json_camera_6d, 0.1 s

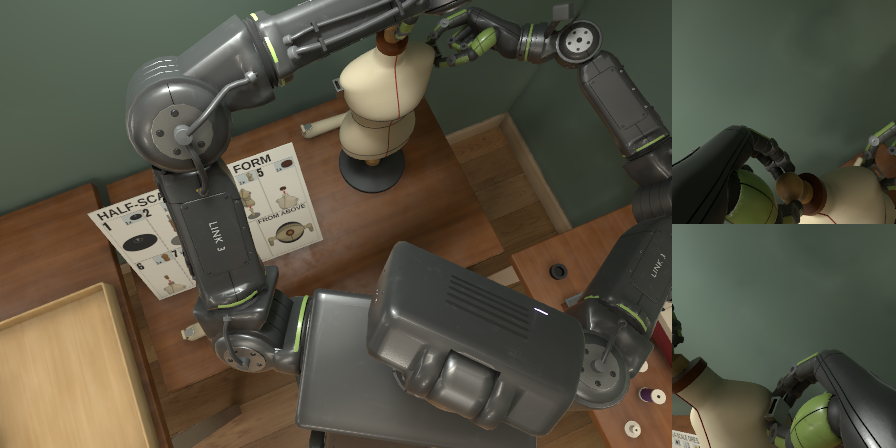R 177 -300 799, -86 43 26, -38 -90 24, 19, tips 15 29 124, 24 63 125, 7 63 125, -10 43 56, -22 42 51. L 84 -298 664, 1 25 97, 36 90 -24, 27, tips 15 -25 125, 24 -67 126, 7 -67 126, -10 -40 66, -22 -39 60. Base. Camera 1109, -1 -26 -97
{"right": {"position": [0.177, -0.300, 0.799], "rotation": [-0.332, -0.106, -0.937, -0.379, -0.895, 0.235], "gripper": 0.019, "thumb": [0.015, 0.029, 0.124], "index": [0.024, 0.063, 0.125], "middle": [0.007, 0.063, 0.125], "ring": [-0.010, 0.043, 0.056], "little": [-0.022, 0.042, 0.051]}, "left": {"position": [0.084, -0.298, 0.664], "rotation": [0.932, -0.352, 0.082, 0.361, 0.901, -0.241], "gripper": 0.027, "thumb": [0.015, -0.025, 0.125], "index": [0.024, -0.067, 0.126], "middle": [0.007, -0.067, 0.126], "ring": [-0.010, -0.040, 0.066], "little": [-0.022, -0.039, 0.060]}, "base": [0.000, 0.000, 0.000]}

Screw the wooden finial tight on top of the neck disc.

{"right": {"position": [0.178, -0.300, 0.799], "rotation": [-0.332, -0.106, -0.937, -0.379, -0.895, 0.236], "gripper": 0.005, "thumb": [0.016, 0.042, 0.121], "index": [0.023, 0.058, 0.124], "middle": [0.006, 0.055, 0.122], "ring": [-0.010, 0.043, 0.056], "little": [-0.021, 0.041, 0.052]}, "left": {"position": [0.086, -0.297, 0.663], "rotation": [0.744, -0.648, 0.162, 0.668, 0.719, -0.193], "gripper": 0.012, "thumb": [0.015, -0.028, 0.124], "index": [0.023, -0.065, 0.126], "middle": [0.007, -0.066, 0.125], "ring": [-0.010, -0.040, 0.065], "little": [-0.021, -0.040, 0.060]}, "base": [0.000, 0.000, 0.000]}
